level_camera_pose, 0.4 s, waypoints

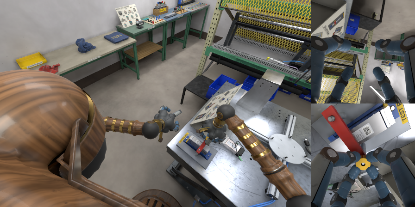R 341 795 383, 0 100 0, 50 0 86, 23, tips 0 -21 178, 21 1 178, 1 22 178, -22 0 178. L 108 695 487, 47 58 67, -71 70 -10, 72, tips 0 46 179, 46 0 179, 0 -45 178, -45 0 179. Base. Camera 923, 0 76 65, 100 0 0
R585699346500600500550500586023t500500500i500500500m500500500r500500500 L527674372547558567429570490072t500500500i500500500m500500500r500500500 B500500500

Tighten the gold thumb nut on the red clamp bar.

R585699346500600500586500551008t500522487i469501479m499470481r532496479 Li500501500r499499499
